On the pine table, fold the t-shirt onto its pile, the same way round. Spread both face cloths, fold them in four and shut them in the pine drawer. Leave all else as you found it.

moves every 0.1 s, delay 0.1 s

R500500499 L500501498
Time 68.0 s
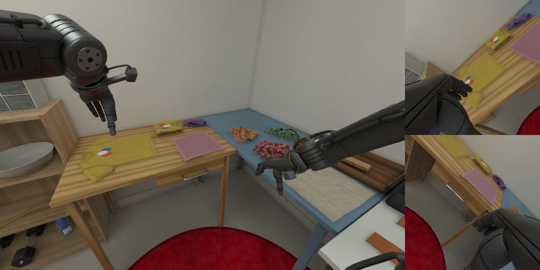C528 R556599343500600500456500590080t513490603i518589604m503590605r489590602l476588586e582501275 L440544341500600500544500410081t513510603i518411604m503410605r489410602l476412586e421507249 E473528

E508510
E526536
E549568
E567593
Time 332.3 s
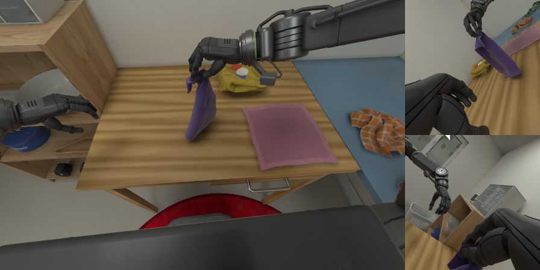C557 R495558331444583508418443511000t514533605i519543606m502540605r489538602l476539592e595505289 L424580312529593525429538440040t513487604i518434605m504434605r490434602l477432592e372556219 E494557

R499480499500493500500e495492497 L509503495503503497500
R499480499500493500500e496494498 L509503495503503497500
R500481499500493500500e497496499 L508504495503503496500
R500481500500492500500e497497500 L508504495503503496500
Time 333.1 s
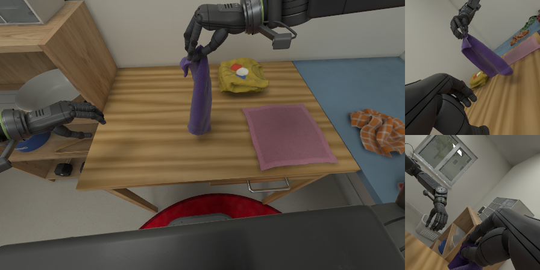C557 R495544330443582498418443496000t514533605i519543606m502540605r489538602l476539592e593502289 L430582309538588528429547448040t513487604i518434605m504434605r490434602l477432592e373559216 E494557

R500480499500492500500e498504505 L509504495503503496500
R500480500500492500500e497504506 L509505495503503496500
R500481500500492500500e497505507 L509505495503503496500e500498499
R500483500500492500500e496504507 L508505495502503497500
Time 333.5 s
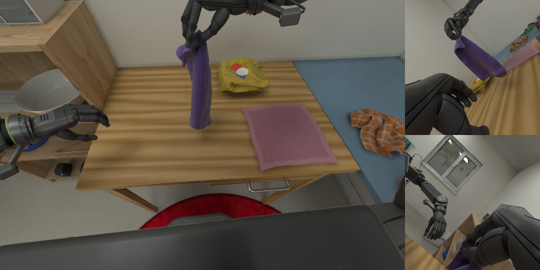C557 R494537330444583492418444489000t514533605i519543606m502540605r489538602l476539592e592503290 L433582307543585529430552452040t513487604i518434605m504434605r490434602l477432592e373560216 E494557

R501485499500493501500e496503506 L507504496502502497500
R501488499500495501500e496501504 L506503496502502498500
R501491499500496500500e496500503 L505502497
Re497499502 L503501498501501499500
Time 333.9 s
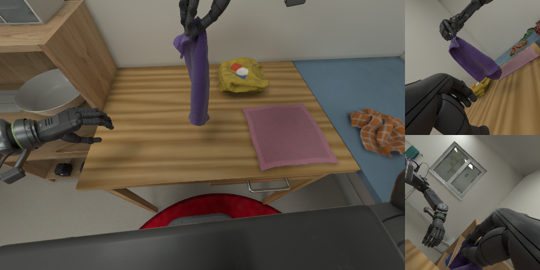C557 R494532330445582488419443483000t514533605i519543606m502540605r489538602l476539592e591505292 L435584306547583530430556455040t513487604i518434605m504434605r490434602l477432592e373560215 E494557

R501498499 L502501499
hold
hold
hold
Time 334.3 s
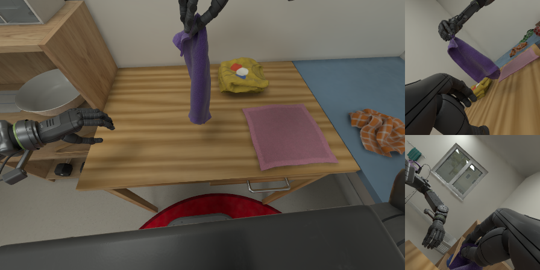C557 R494531330445583487419444482000t514533605i519543606m502540605r489538602l476539592e590505293 L436584306548582530430557456040t513487604i518434605m504434605r490434602l477432592e373560215 E494557

hold
hold
hold
hold
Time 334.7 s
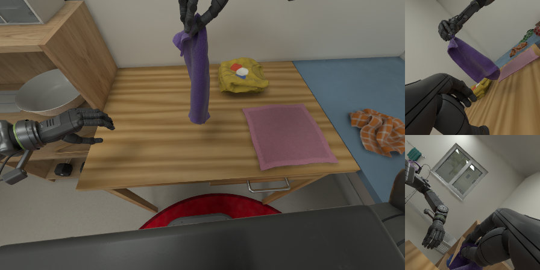C557 R494531330445583487419444482000t514533605i519543606m502540605r489538602l476539592e590505293 L436584306548582530430557456040t513487604i518434605m504434605r490434602l477432592e373560215 E494557

hold
hold
hold
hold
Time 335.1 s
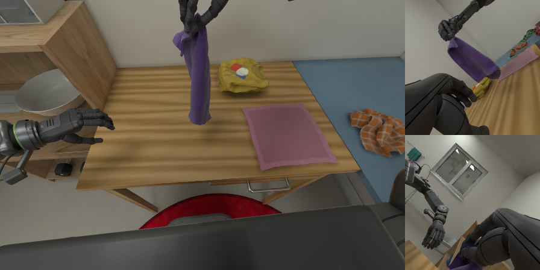C557 R494531330445583487419444482000t514533605i519543606m502540605r489538602l476539592e590505293 L436584306548582530430557456040t513487604i518434605m504434605r490434602l477432592e373560215 E494557

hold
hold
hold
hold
